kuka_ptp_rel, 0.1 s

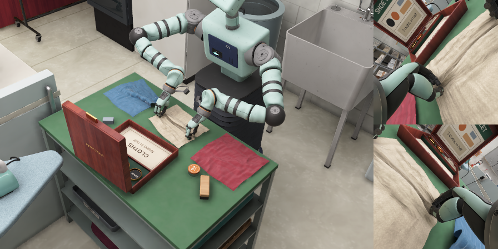R joints 92 43 -90 117 69 -96 134, 492 -48 812, 3 0 -100, 100 -2 3, 0, tips 17 44 98, 17 55 105, 4 50 104. L joints 62 59 -59 125 64 -98 107, 492 155 810, 0 0 -100, -100 2 0, 8, tips 14 -31 101, 17 -43 99, 4 -61 103. Torso joints 171. Base. Camera 1519 1047 2100, -55 -50 -67, -70 72 4

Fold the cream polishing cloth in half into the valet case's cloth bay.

R: PTP_REL {A1 0.04, A2 -0.03, A3 0.00, A4 0.07, A5 0.05, A6 -0.11, A7 0.11}
R: GRIP(7.8)
R: SET_index({index_x 0.4, index_y 1.2, index_z 0.6})
L: PTP_REL {A1 -0.02, A2 0.06, A3 0.01, A4 0.14, A5 -0.01, A6 -0.06, A7 0.09}
L: GRIP(0.0)
L: SET_thumb({thumb_x -0.7, thumb_y 1.8, thumb_z 2.6})
L: SET_index({index_x -0.2, index_y 1.2, index_z 1.3})
L: SET_middle({middle_x 0.0, middle_y 2.7, middle_z 0.1})
